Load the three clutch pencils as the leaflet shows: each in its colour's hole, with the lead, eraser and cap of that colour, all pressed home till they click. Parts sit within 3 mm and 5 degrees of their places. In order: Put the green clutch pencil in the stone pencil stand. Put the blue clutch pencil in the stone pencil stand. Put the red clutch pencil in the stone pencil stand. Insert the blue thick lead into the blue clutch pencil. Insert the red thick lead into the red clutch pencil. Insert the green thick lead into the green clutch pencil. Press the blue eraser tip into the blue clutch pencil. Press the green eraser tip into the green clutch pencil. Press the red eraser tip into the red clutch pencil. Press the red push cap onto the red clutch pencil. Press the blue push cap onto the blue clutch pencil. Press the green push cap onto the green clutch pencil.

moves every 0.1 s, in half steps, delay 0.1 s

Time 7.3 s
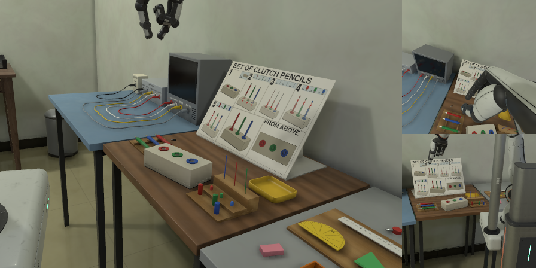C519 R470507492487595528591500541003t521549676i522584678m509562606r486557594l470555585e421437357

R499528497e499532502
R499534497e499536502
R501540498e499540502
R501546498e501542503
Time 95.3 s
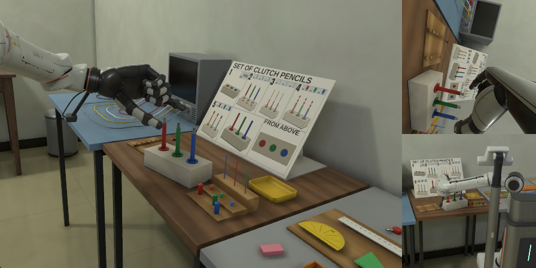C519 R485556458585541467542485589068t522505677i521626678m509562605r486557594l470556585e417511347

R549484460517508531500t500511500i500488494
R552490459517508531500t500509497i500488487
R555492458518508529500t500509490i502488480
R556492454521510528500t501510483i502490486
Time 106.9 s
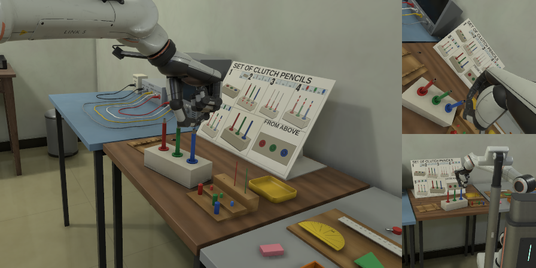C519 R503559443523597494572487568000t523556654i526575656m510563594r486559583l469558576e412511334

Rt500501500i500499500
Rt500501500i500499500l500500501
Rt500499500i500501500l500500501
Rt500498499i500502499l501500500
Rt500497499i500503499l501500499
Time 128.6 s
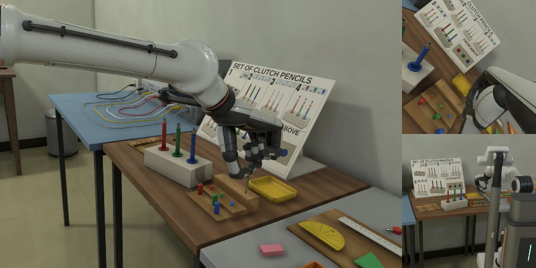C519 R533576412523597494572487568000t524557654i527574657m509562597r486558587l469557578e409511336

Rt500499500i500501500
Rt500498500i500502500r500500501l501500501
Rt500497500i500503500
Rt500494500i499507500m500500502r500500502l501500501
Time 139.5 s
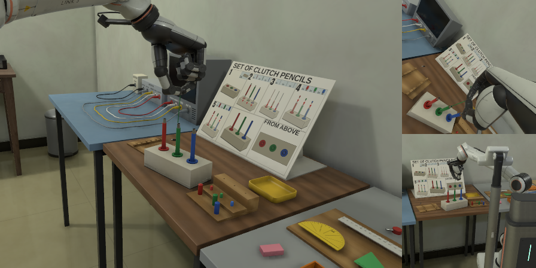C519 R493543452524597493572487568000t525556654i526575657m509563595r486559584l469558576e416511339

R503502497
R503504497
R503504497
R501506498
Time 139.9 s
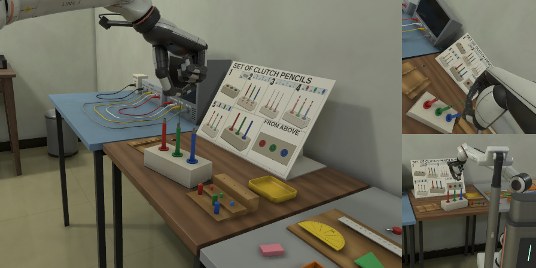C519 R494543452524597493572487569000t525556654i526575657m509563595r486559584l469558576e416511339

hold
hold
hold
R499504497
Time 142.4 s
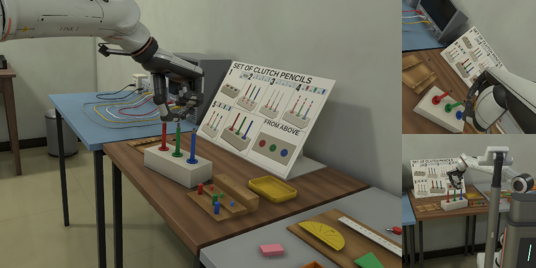C519 R493559452524597493572487569000t523551655i526580657m509563594r486559584l469558576e415511336

Rm500500507r500499507l500500502
R501494498t501500500m500500503r500501504l500500502
R502478494m500500503r500500503l501500502
R507462488499496502500m499500503l501500502
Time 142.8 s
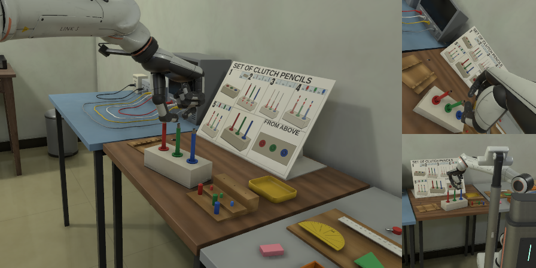C519 R493559452524597493572487569004t524548655i525585657m509562602r486557592l469557579e415511336

R518468473500484504500l500500502
R530486459501474507500l500500502
R539494447503468508500l500500502
R543496438503464508500l501500502
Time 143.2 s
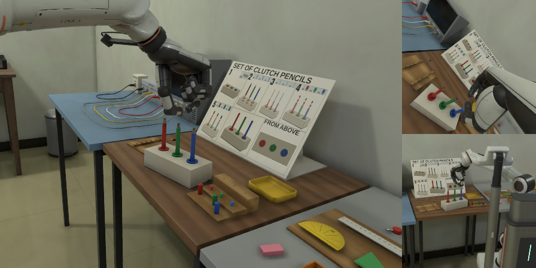C519 R497553447522598495564489576004t524549655i525585657m508561605r486557594l469557582e413511334

R543498438501464507500
R544496441501464507500l501499501
R544498442501464507500l500499501
R544502442499464508500l500499501
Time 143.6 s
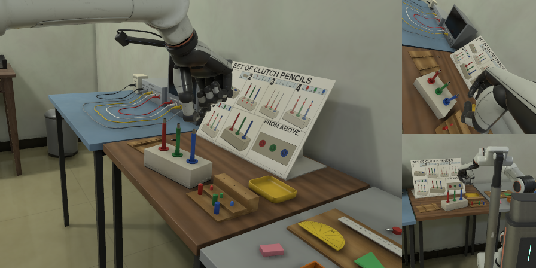C519 R506553435517599501542491591004t524549655i525585657m508561605r486557594l470556584e410511334

R543506444499464508500
R542514446499464508500
R535526452497464507500
R532536459494464508500
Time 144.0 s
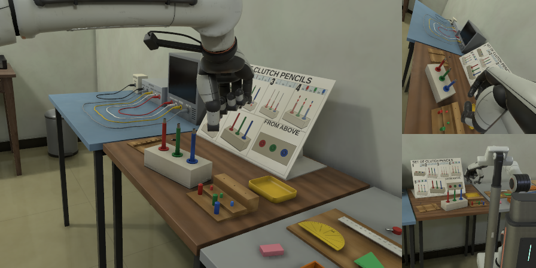C519 R516555422511599506512493599004t524549655i525585657m508561605r486557594l469555584e419511342

R528548464492464508500
R525556467492464508500
R521562470492464508500
R522568473492464508500
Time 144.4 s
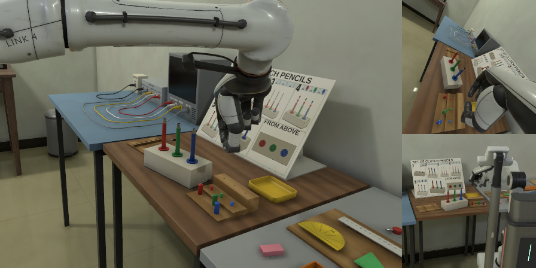C519 R521564415506600505488496599004t524549655i525585657m508561605r486557594l469555584e429512345

R518564477492466508500
R516558478492470508500
R509544484494478504500
R504532491495488502500
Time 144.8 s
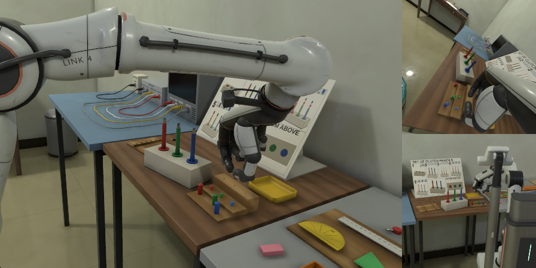C519 R525577409501600502464498593004t524549655i525585657m508561605r486557594l469555584e443515349

R500524496
R499522497
R498514499
hold
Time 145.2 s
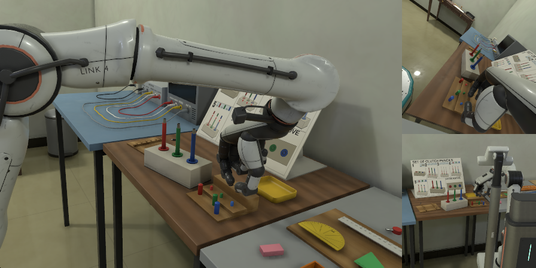C519 R526584408500600500459500591004t524549655i525585657m508561605r486557594l469555584e446516350

hold
hold
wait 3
R499512497
R497528497
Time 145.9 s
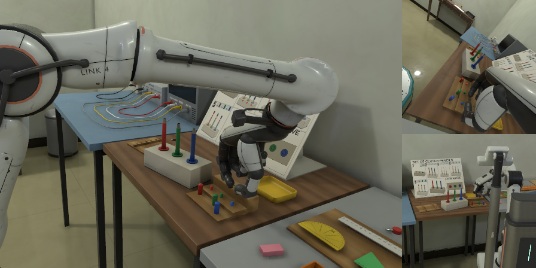C519 R526584408500600500459500591004t524549655i525585657m508561605r486557594l469555584e446516350

R497530497
R496522498
R498518499
R498514499
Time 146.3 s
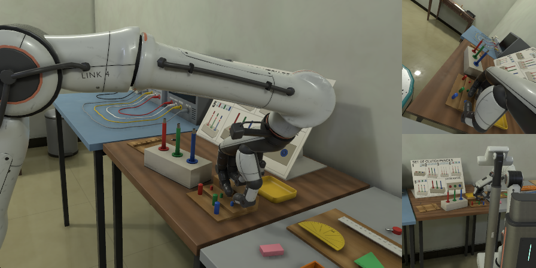C519 R525590408500600499459500591004t524549655i525585657m508561605r486557594l469555584e446516350

R499508497
hold
hold
hold
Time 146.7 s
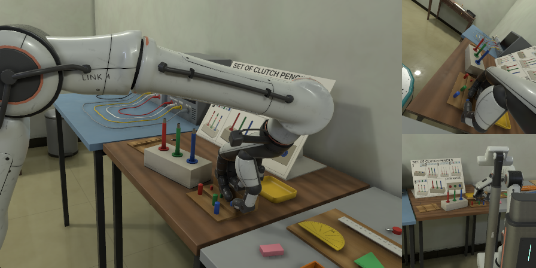C519 R525593408500600500459500591004t524549655i525585657m508561605r486557594l469555584e446516350

hold
Rt500503500i500496499
Rt500505500i501494499
hold
Rt500504500i500495500
Rt500503500i500495500
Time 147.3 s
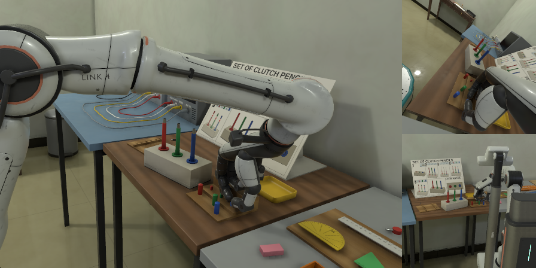C519 R525593408500600500459500591000t525553655i526580657m508561605r486557594l469555584e446516350

Rt500503500i500495500
Rt500504500i500499500
Rt500501499i500498499
Rt501502497i501496497m500501497r500501497l501500498
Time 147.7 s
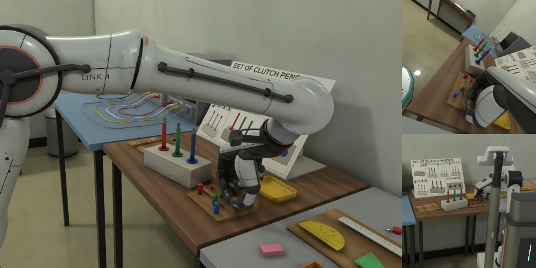C519 R525592408500600500459500591000t524556655i526577658m509561605r486557594l469555584e446516350

Rm500500496r500500496l501501496
Rt501504498i501495498m500500496r500500496
Rm500500496r500500496l500501497
R498492499t500506498i500495498m500500496r500501496l500501497
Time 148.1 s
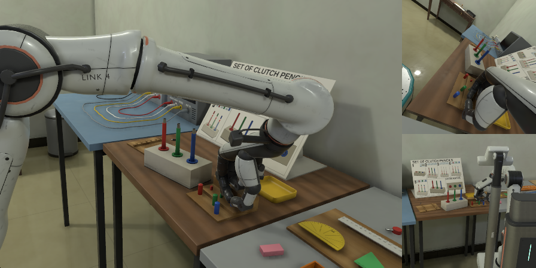C519 R525593408500600500459500591000t525555654i527576656m509562601r486557590l470556581e446516350

R498484499i501494497m500500496r500501496l500501497
R498472499t501507497m500500496r500501496l500501497
R497462501i501493496m500500496l500501497
R490452513500506500500t501508496i501492496m500501496r499501497l500501497
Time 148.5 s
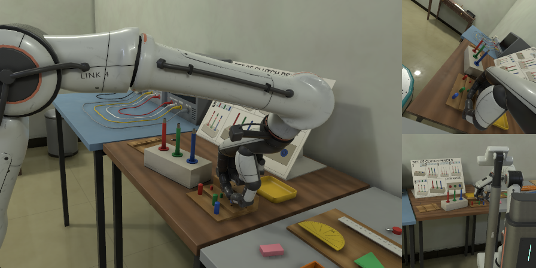C519 R525589408500600500459500591000t524555655i527576657m509562596r486558585l469558577e445516350

R481444529500512500500
R469440548500518500500t501509496m500501497r500501497l501501498
R460438559500524500500
R454438563501528498500i502492495m500501498r500502498l500500499
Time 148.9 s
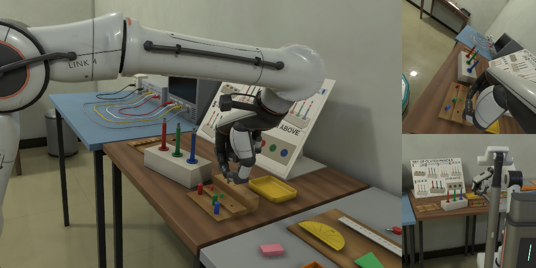C519 R520577416499600499469500595000t524555655i526576657m509563591r486559581l469559573e439514350

R455438566501528498500
R455438566503528499500
R456440564503526499500
R457440562503526499500
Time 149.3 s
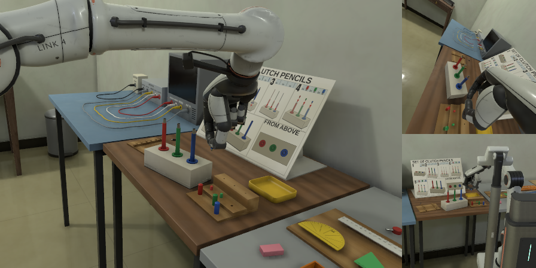C519 R512565429500600499487501599000t524555655i527576657m509564589r486561580l469559573e432513349

R460444559503524499500
R470462546503520499500
R479480530503514497500
R490500513503508499500
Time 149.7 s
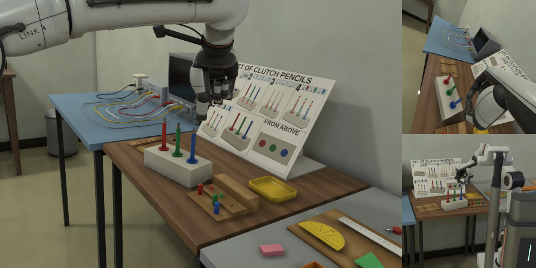C519 R504554442500600499506501600000t524555655i527576657m509564589r486561580l469559573e426512348

R494510504
R500510500
hold
hold
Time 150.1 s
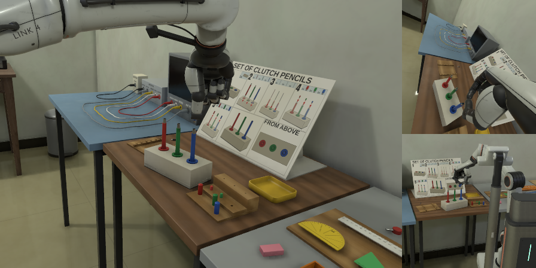C519 R503555444500600500508500600000t524555655i527576657m509564589r486561580l469559573e426512348

R499500497
hold
hold
hold
R499504497
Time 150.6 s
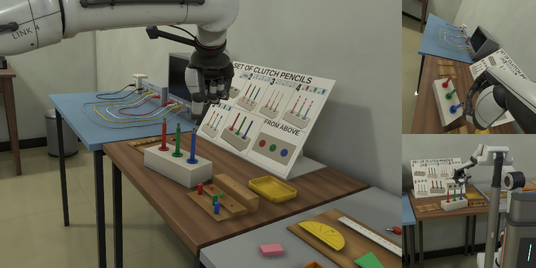C519 R503555444500600500508500600000t524555655i527576657m509564589r486561580l469559573e426512348

R498512495
R498514495
R498512495
R499510497
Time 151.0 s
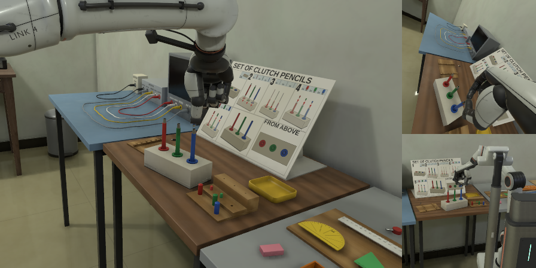C519 R502558443500600500508500600000t524555655i527576657m509564589r486561580l469559573e425511347

R501506498
R501504498
R499504497
hold
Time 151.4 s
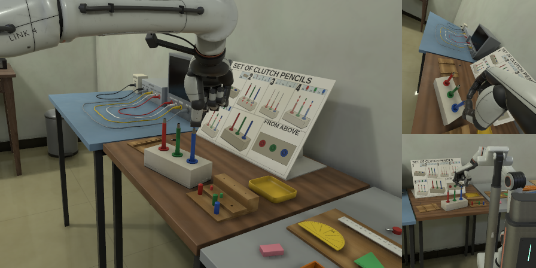C519 R503560443500600500508500600000t524555655i527576657m509564589r486561580l469559573e425511347

hold
hold
R500506500
R500512500
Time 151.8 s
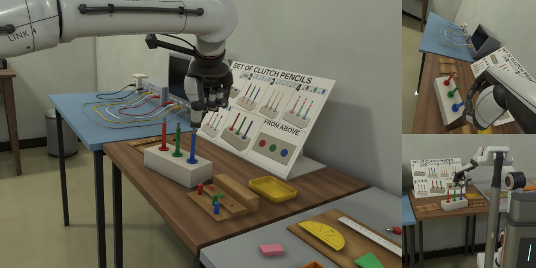C519 R502560443500600500508500600000t524555655i527576657m509564589r486561580l469559573e425511347

R501514498
R499516497
hold
hold
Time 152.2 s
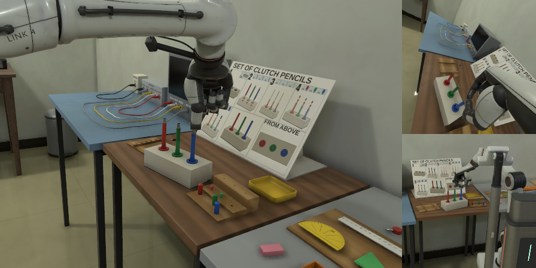C519 R502561443500600501508499600000t524555654i527577656m509564589r486561580l469559573e424511347

R501506498
R501500498
R499500497t503509497i501492497
hold
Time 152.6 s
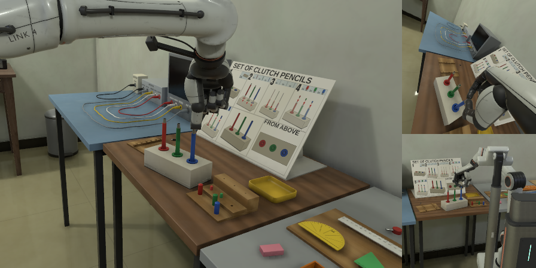C519 R502561443500600500508500600000t524555655i527577656m509564589r486561580l469559573e425511347

hold
hold
R499498497
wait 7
Rt503508495
Rt501504498i500496498
Rt500499500i500501500
hold
Rt500498500i500502500
Rt500497500i500503500
Rt500496500i499504500
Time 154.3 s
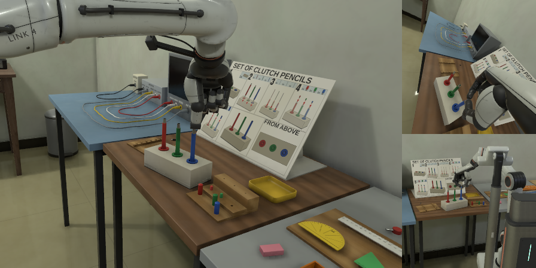C519 R502561443500600500508500600000t524554655i526578657m509564589r486561580l469559573e425511347

Rt500495500i499506500m500498506r500498505l500500503
Rm500497510l500499505
Rm500498511r500496506l501498504
Rm500500508r500498508l502497507
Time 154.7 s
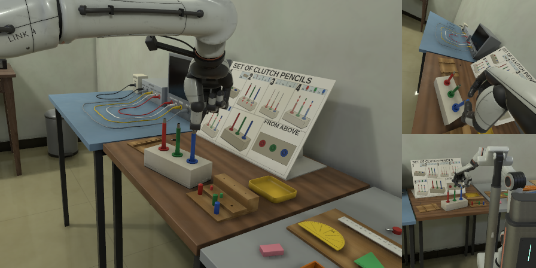C519 R502561443500600500508500600003t524549655i525585657m509561598r486559585l468558577e424511347

R503486493500498500500m500501505
R508470486501496498500r500501505l501499505
R524470464501488498500m500500502
R542484437500478500500r500500502
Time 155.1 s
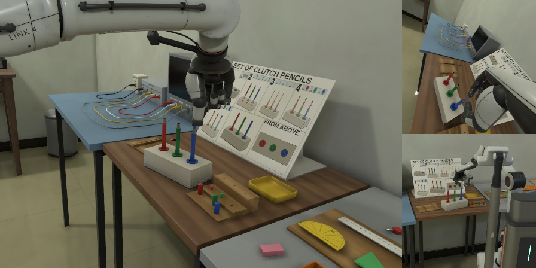C519 R505556440501600501503499600004t524548655i525585657m509562604r486557593l470555584e426512347

R554506418499470502500m500500501l500500501
R554522417499466502500
R545548428499466502500
R533578447499468502500
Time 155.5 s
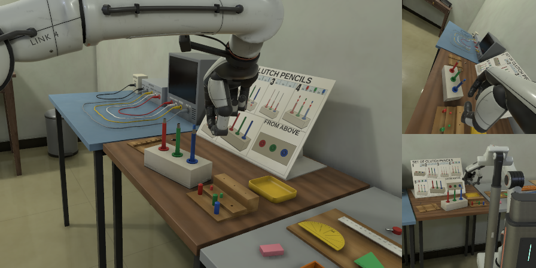C519 R515559425502600501483499598004t524548655i525585657m509561605r486557594l470555585e432512348

R521594465497470503500
R515592474497472501500
R510572482497478501500
R505546489497488501500
